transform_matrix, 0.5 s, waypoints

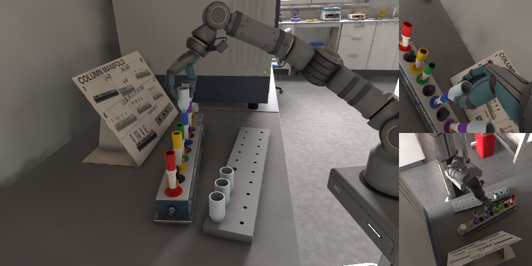R 602 -161 206, -2 2 -100, 99 14 -2, 25, tips 13 18 105, 21 56 105, 5 56 105. Base. Camera 614 532 431, -7 -89 -44, -99 10 -4
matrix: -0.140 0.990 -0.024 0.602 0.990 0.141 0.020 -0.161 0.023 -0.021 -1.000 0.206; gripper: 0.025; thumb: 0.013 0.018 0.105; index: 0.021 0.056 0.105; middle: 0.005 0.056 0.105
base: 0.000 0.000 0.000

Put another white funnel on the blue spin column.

matrix: -0.140 0.990 -0.023 0.602 0.990 0.140 0.020 -0.162 0.023 -0.020 -1.000 0.197; gripper: 0.011; thumb: 0.013 0.020 0.104
